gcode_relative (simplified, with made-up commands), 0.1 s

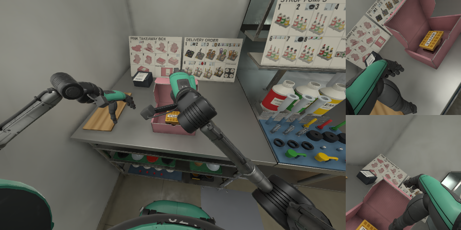R 482 51 248, 61 16 -77, 74 20 64, 96, tips 15 -12 123, 21 105 125, 4 106 125, -13 107 121, -28 104 102. L 444 267 142, 1 0 -100, -91 41 -1, 88, tips 15 5 124, 21 -98 125, 3 -98 125, -13 -99 122, -27 -98 106. Base. Head 7 42. Camera 123 10 507, 67 9 -74, 12 -99 -1

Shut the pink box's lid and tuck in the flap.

T1 G91 G1 X20.1 Y1.0 Z-5.6 A0.1 B-0.3 C0.4 S96.0
